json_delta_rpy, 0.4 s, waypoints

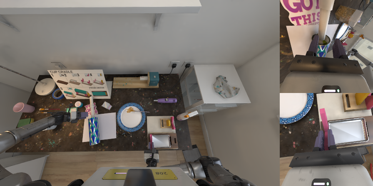R 108 -84 87, 77 -9 -63, 1 -99 16, 11. L 321 445 89, 19 -71 -67, 18 -65 74, 43. Base. Head 0 69. Camera 216 0 864, 36 0 -93, 0 -100 0

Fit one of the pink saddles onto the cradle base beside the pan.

{"right": {"position": {"x": -3.2, "y": 0.2, "z": -4.4}, "rotation": {"roll": 0.0, "pitch": 0.8, "yaw": 0.0}, "grip": 0.00}, "left": {"position": {"x": -0.3, "y": 0.2, "z": 0.2}, "rotation": {"roll": 0.1, "pitch": -0.1, "yaw": 0.0}}}
